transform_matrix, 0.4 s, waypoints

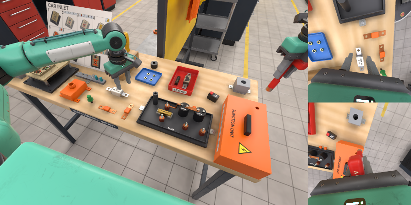R 641 -256 216, 0 -1 -100, 37 -93 0, 21. L 539 305 94, -1 0 -100, -90 43 1, 42. Base. Camera 129 25 543, 60 21 -77, 32 -95 0
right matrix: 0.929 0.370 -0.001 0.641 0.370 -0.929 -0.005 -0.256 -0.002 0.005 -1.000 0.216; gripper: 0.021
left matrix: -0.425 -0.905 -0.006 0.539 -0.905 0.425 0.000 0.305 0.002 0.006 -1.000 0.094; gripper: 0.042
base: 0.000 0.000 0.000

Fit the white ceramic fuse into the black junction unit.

right matrix: 0.929 0.370 -0.001 0.641 0.370 -0.929 -0.005 -0.255 -0.003 0.004 -1.000 0.216; gripper: 0.000
left matrix: -0.100 -0.995 -0.001 0.550 -0.995 0.100 -0.004 0.359 0.004 0.001 -1.000 0.068
